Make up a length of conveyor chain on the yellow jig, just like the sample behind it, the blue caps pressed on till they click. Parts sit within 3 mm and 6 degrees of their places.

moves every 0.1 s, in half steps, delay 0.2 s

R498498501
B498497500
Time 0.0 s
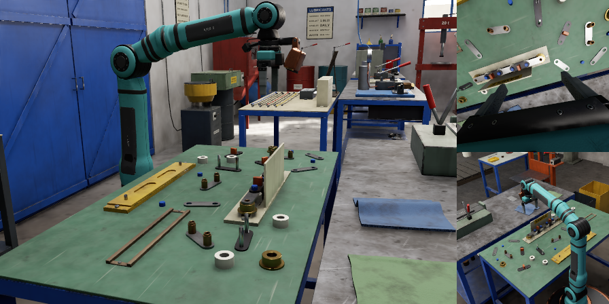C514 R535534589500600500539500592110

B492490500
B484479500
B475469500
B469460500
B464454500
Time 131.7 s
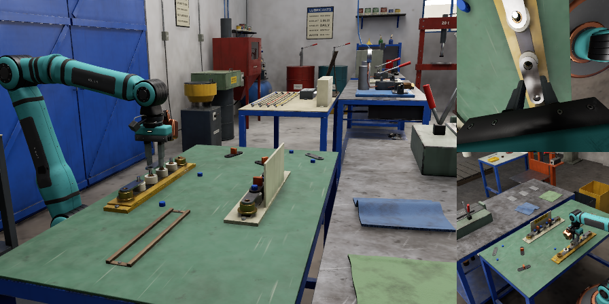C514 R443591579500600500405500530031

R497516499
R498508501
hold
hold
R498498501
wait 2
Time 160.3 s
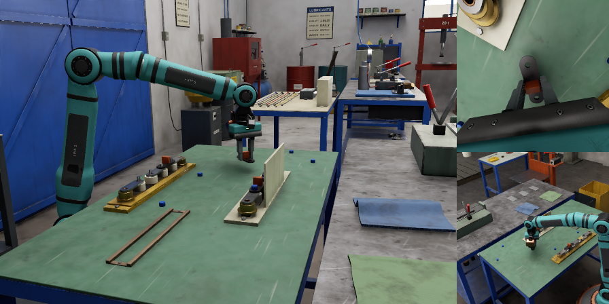C514 R515596620500600500409500458031

R386470417498530501500
R386472417498530501500
R386472417498530501500
R388474416498530501500
R386476417498530501500
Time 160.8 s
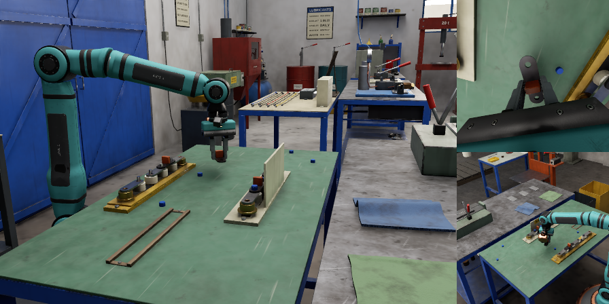C514 R491591602501600500402501479031

R386478417498530501500
R386478417500530500500
R386480417500530500500
R385482416498532501500
R385484416498532501500
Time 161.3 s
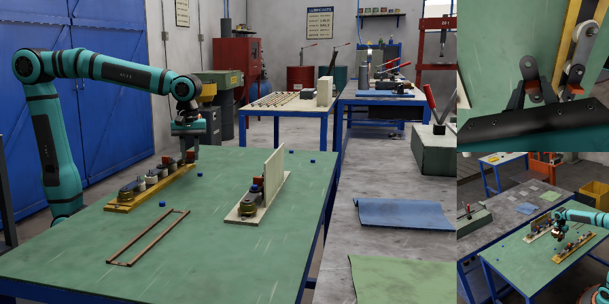C514 R468587584501600501400501501031

R385488416498532501500
R389492418499530503500
R403500431499526503500
R424508444499520503500
R453512467
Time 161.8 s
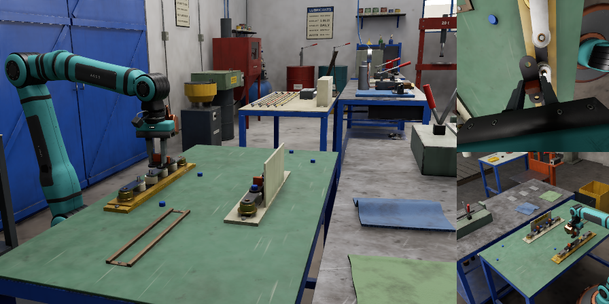C514 R444584567501600501403501524031

R477514483
R493510495
hold
hold
hold
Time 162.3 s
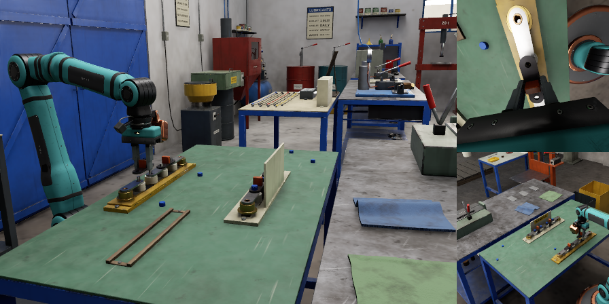C514 R437587561500600501405500530031

R501506502
R502512503499502498500
R502516503
R499512503
R498514501
R498518501
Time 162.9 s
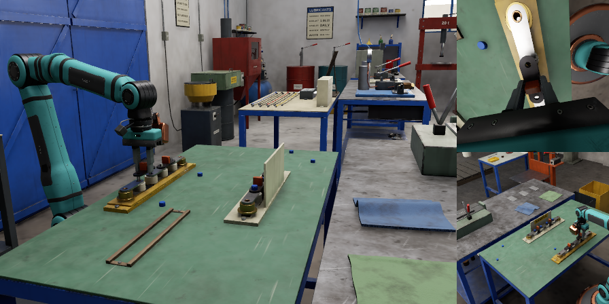C514 R437590561500600500405500531031

R498518501
R498516501
hold
R498504501
hold
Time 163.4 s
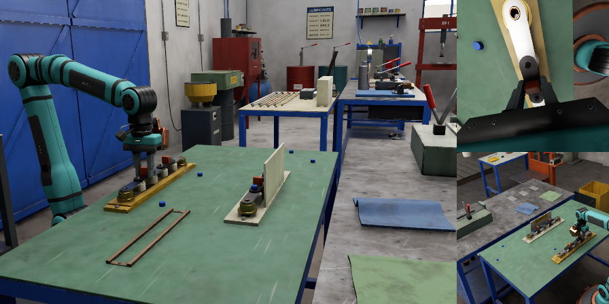C514 R437594561500600500405500531031

hold
R498500501500500500511
hold
hold
hold
R498488501
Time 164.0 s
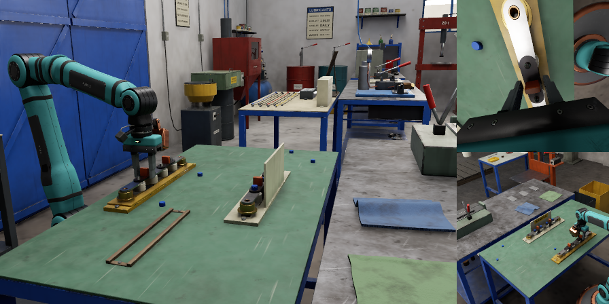C514 R437594561500600500405500531042

R498470501
R501444502
R506418503
R529412515
R564428535
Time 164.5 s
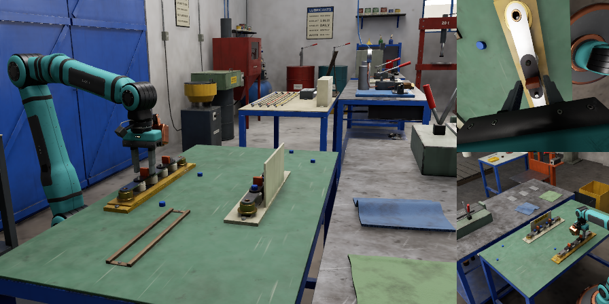C514 R437589561500600500405500531042

R596454551500500500496
R616474563
R621488567
R625496569
R625502569
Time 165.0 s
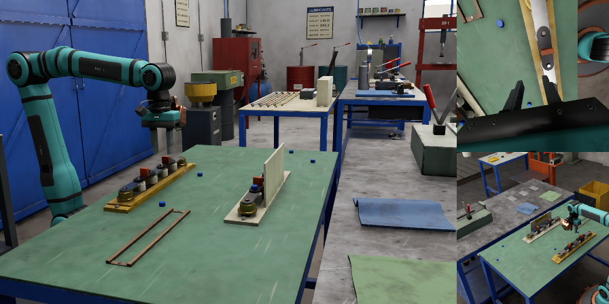C514 R453577570500600499405500531038

R625504569
R624508568
R624508568
R624512568
R624512568
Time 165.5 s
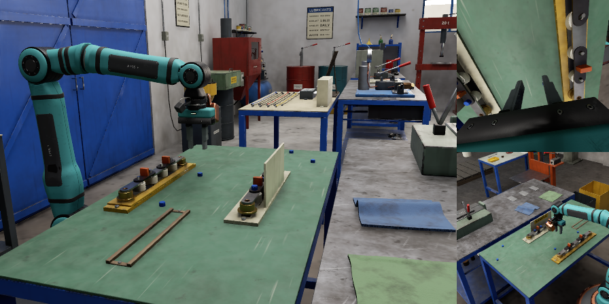C514 R480577584500600499405500531038

R624514568
R624516568
R624518568
R624518568
R624520568
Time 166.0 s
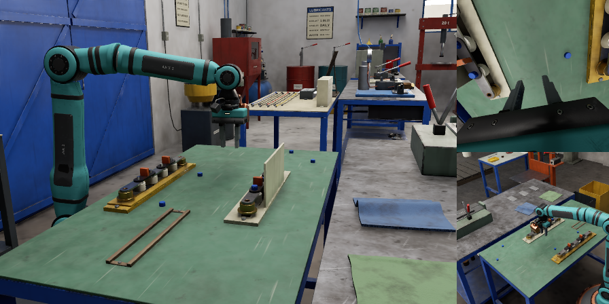C514 R506580598500600499405500531038

R623520566
R623522566
R623522566
R622524564
R622526564
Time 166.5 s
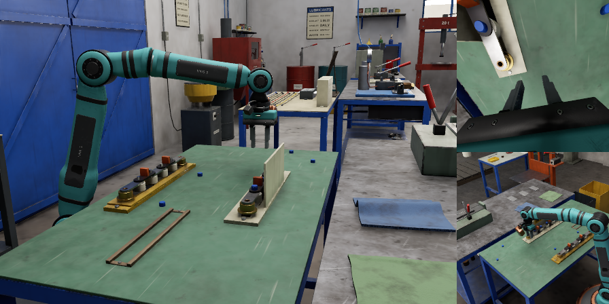C514 R532585613500600500405500531038

R621526562
R620528565
R619530563
R619532563500498500500
R612534558
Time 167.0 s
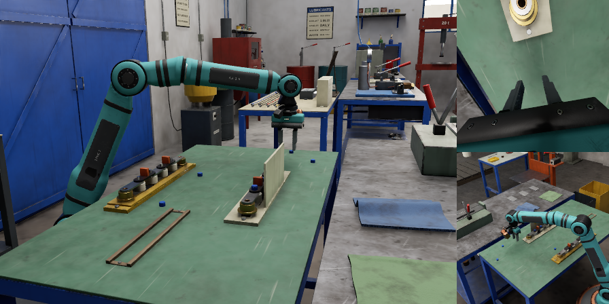C514 R558590627500600500405500531038

R599534552
R574530541
R551522529
R527514515
hold
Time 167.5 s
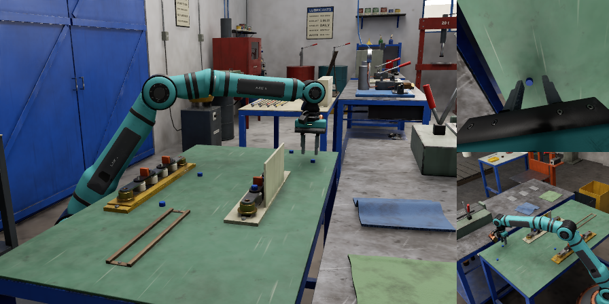C514 R580598639499600499405500531038

R501500502
hold
hold
R500510500
R500522500
R500530500
